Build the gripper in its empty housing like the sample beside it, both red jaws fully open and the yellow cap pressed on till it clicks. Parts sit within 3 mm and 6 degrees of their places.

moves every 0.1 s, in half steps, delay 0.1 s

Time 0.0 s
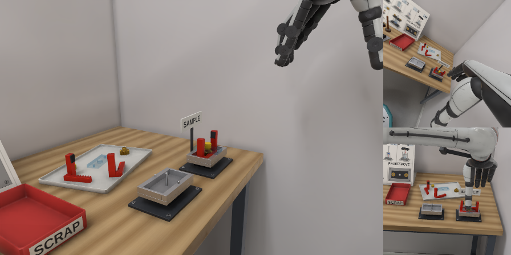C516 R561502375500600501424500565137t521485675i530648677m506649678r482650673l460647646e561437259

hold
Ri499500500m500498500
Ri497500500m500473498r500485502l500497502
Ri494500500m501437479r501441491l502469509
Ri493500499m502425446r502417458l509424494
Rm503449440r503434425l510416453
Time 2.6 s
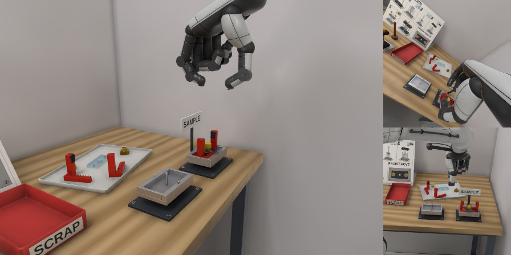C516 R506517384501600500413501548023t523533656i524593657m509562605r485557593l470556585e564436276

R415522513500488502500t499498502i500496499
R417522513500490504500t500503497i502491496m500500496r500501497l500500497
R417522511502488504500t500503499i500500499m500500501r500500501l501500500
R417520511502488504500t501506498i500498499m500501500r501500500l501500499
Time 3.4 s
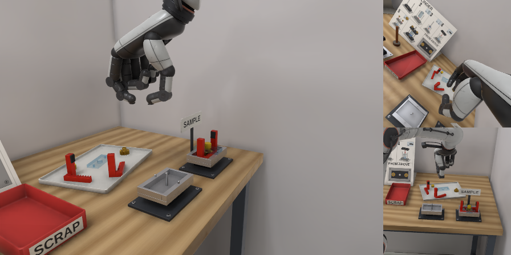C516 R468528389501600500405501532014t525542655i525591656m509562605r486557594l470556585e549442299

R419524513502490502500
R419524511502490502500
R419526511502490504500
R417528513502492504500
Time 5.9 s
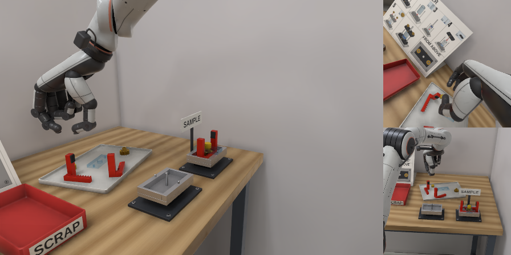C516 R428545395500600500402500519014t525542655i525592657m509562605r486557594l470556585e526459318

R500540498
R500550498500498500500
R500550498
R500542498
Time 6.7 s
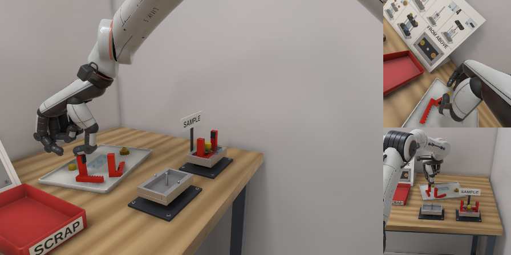C516 R427559395500600500401500517011t525544652i525592657m509562605r486557594l470556585e524463320

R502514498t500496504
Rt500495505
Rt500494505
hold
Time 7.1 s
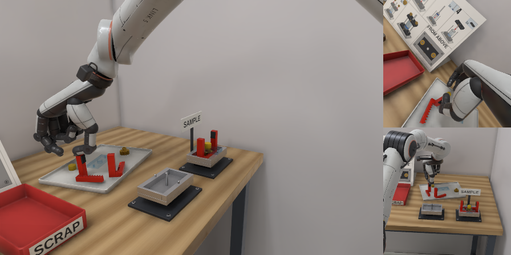C516 R427559395501600500401501517011t525544652i525592657m509562605r486557594l470556585e524463321

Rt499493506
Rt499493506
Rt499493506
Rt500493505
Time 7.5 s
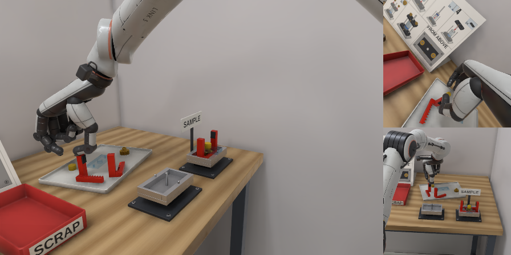C516 R427559395501600500402501517013t524542654i525592657m509562605r486557594l470556585e524463320

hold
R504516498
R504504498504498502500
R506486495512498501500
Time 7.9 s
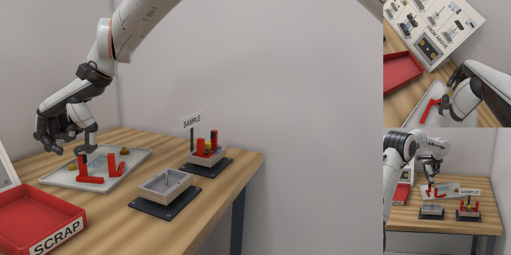C516 R427558395501600500401501517014t524541655i525592657m509562605r486557594l470556585e524462320

R517468492528498498500
R529458491544496494500
R533476491546496494500t500503498
R531508491538498495500t500505497
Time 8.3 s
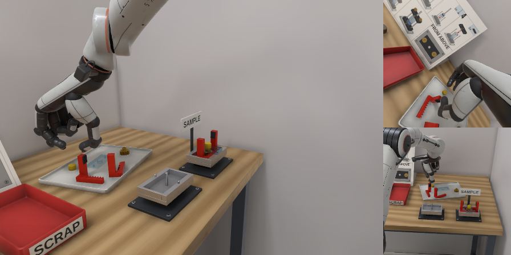C516 R431552395503597523401500515020t524536658i525592657m509562605r486557594l470556585e530452309

R522524494524498496500t500505497
R510522497
R506512499t500501499
hold
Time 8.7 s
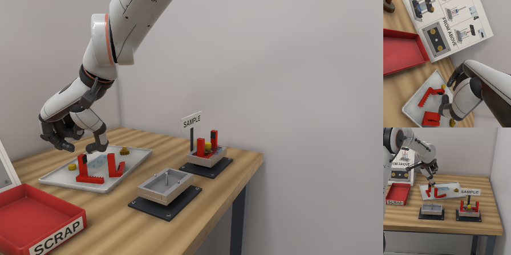C516 R435557395505593537401499514014t524541655i525592657m509562605r486557594l470556585e531451306

hold
hold
hold
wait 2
R502488500500506502500
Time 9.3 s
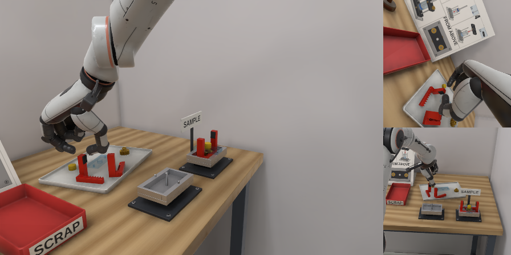C516 R435557395505593537401500514014t524542655i525592657m509562605r486557594l470556585e531450306

R506476501498512504500
R510470501496520504500
R516472501494528505500
R520476500493534507500
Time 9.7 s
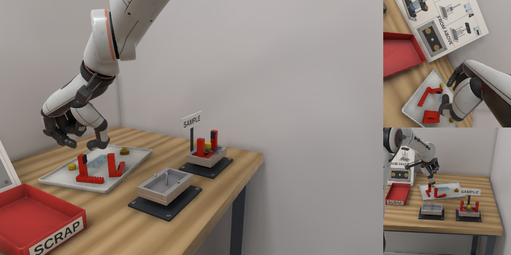C516 R436553396506594534403497526014t524541655i525592657m509562605r486557594l470556585e533448304

R526480502493538509500
R528484504493540509500
R530488503491542509500
R530494501491546507500
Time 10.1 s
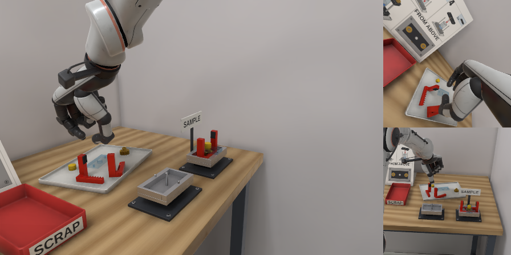C516 R442549396508597525415493553014t524541655i525592657m509562605r486557594l470556585e536446301

R532496501491548507500
R532502503491550509500
R533508505491550509500
R528512504491550509500
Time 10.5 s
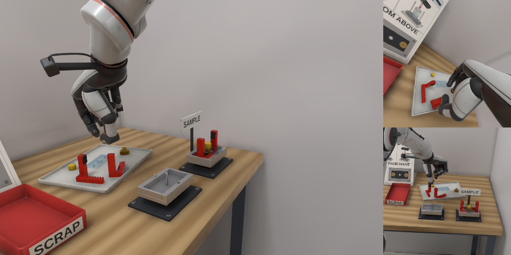C516 R449549396507599513441494580014t524541655i525592657m509562605r486557594l470556585e536445299

R524514502491548507500
R520516500491544507500
R516516501493538507500
R514516501494532505500
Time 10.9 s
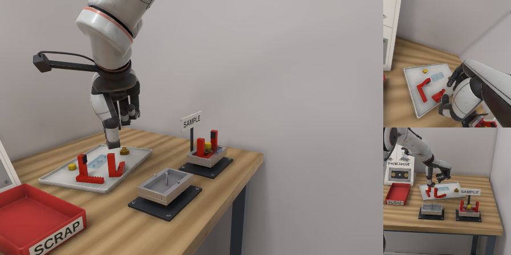C516 R453553396502600503472497596014t524541655i525592657m509562605r486557594l470556585e534446300

R508512499496524502500
R504506500498514500500
hold
R500498498500500500500
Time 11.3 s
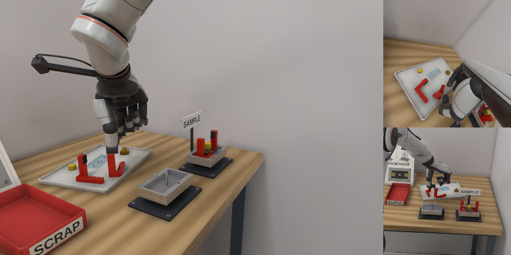C516 R454555396500600501487500599014t524541655i525592657m509562605r486557594l470556585e533447301

hold
hold
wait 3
R498508500
R494516499498498500500
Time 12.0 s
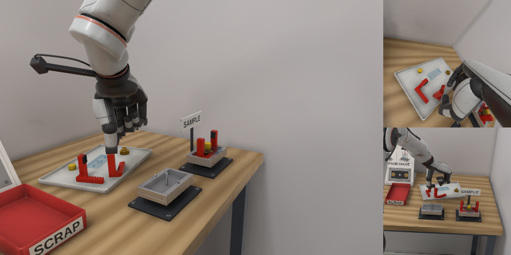C516 R454555396500600501487500599014t524541655i525592657m509562605r486557594l470556585e532448301

R494524499
R496524498
R498520498
R500512498
